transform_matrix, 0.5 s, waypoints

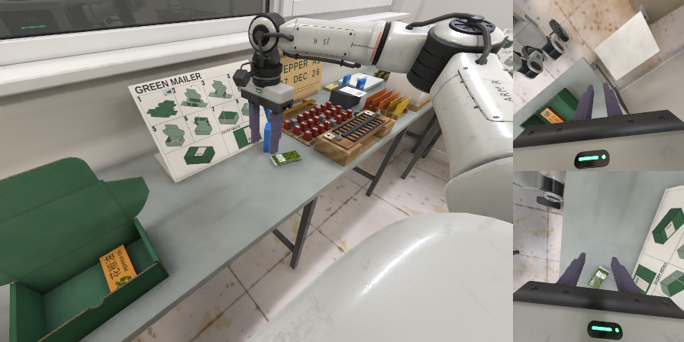R 502 -364 144, -1 1 -100, 100 10 -1, 62. L 424 347 152, -1 -1 -100, 45 89 -1, 24. Base. Head -38 42. Camera 136 -51 475, 59 -46 -67, -61 -79 0
right matrix: -0.098 0.995 -0.008 0.502 0.995 0.098 0.008 -0.364 0.008 -0.007 -1.000 0.144; gripper: 0.062
left matrix: -0.894 0.449 -0.010 0.424 0.449 0.894 -0.006 0.347 0.006 -0.009 -1.000 0.152; gripper: 0.024
base: 0.000 0.000 0.000
head: -0.661 0.735

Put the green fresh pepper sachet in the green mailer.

right matrix: 0.283 0.959 -0.003 0.530 0.959 -0.283 -0.004 -0.480 -0.005 -0.001 -1.000 0.141
left matrix: -0.894 0.447 -0.010 0.424 0.448 0.894 -0.003 0.347 0.008 -0.008 -1.000 0.152
